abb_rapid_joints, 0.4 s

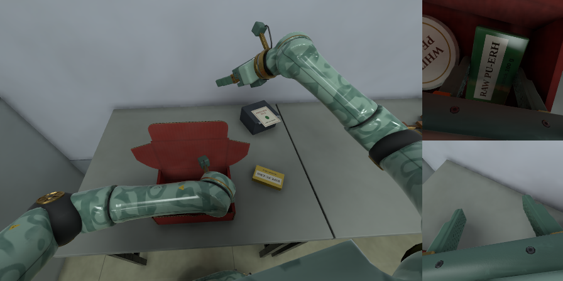R joints 54 44 -35 105 75 -73 -151, 625 -211 1026, 70 42 -58, 51 -86 0, 80. L joints 61 2 -95 100 65 -109 -58, 374 -83 785, 38 -9 -92, -22 -98 0, 57. Torso joints 302. Base. Head -15 51. Camera 153 -20 1332, 61 -17 -77, -27 -96 0
T_ROB_R: MoveAbsJ [54.4,44.2,-34.6,105.2,75.5,-72.7,-150.6], vmax, fine, tool0;
T_ROB_R: g_MoveTo 79.8;
T_ROB_L: MoveAbsJ [61.2,1.9,-95.0,100.3,64.6,-109.3,-57.8], vmax, fine, tool0;
T_ROB_L: g_MoveTo 57.4;
Set_torso [302.1];
Set_base [0.0,0.0,0.0];
Set_head [-15.5,50.8];

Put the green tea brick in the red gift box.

T_ROB_L: MoveAbsJ [60.3,1.9,-96.2,97.7,61.4,-105.7,-59.8], vmax, fine, tool0;
T_ROB_L: g_MoveTo 68.0;
Set_base [0.1,0.2,0.0];
Set_head [-15.4,50.7];
